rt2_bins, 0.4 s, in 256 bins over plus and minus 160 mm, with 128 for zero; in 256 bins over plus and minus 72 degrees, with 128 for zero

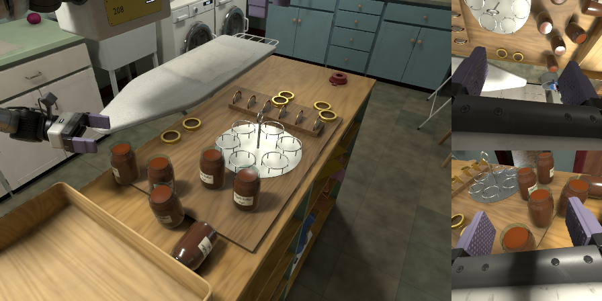R 208 -297 198, 83 54 -12, 54 -84 1, 94. L 530 -28 494, 0 0 -100, 0 -100 0, 94. Base. Camera 837 -653 658, -43 65 -62, 83 56 0

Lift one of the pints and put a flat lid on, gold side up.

0 105 136 123 127 131 138 0 128 128 128 128 128 128 0 128 128 128
